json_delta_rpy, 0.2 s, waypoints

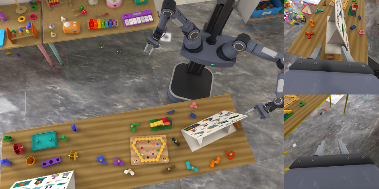R 216 -504 946, 66 -30 -68, -42 -91 0, 42. L 587 377 967, 45 -62 -64, -80 -60 1, 64. Base. Camera 1329 -299 2579, -40 -8 -91, -26 97 2

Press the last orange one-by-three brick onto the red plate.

{"right": {"position": {"x": 0.5, "y": -0.9, "z": -0.7}, "rotation": {"roll": -0.1, "pitch": 0.2, "yaw": 0.0}}, "left": {"position": {"x": 0.1, "y": -0.3, "z": -103.5}, "rotation": {"roll": 0.3, "pitch": 0.1, "yaw": 1.1}}, "base": {"forward": -0.5, "left": 0.0, "turn_left": 0.0}}
